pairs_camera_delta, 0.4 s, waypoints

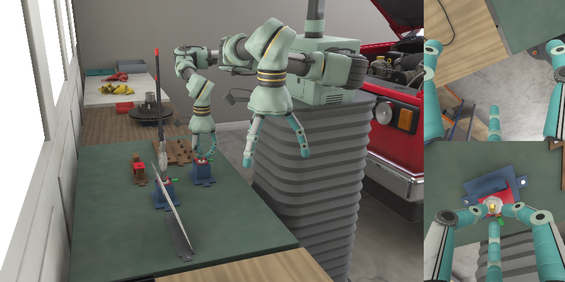R -35 45 1349, 0 94 35, 54 -30 78, 23, tips 0 -19 147, 17 10 146, -17 10 147. L 126 20 834, 1 94 35, -36 -33 87, 142, tips 0 82 147, 71 -41 147, -71 -41 147. Base. Camera 617, 0 -94 -35

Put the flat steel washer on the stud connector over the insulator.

R: position x=-2 y=-13 z=+1 rotation rx=-0.2 ry=-0.8 rz=-0.8 grip=+4 thumb thumb_x=+0 thumb_y=-3 thumb_z=-1 index index_x=+2 index_y=+1 index_z=+0 middle middle_x=-1 middle_y=+1 middle_z=-1 | L: position x=+0 y=+0 z=+0 | base forward=+0 left=+0 turn_left=+0.0
